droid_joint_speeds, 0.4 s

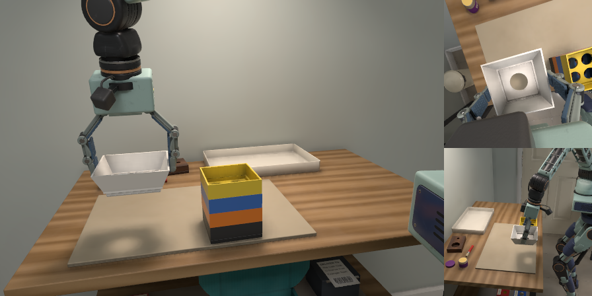R joints -65 45 3 78 -16 51 66, 319 555 145, 20 4 -98, 18 -98 0, 126. Torso joints 381. Camera -262 383 345, 96 1 -27, 0 -100 -3

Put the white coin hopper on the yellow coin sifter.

[0.24, -0.55, -0.01, 0.80, 0.01, -0.29, -0.20, 0.12, 0.000]
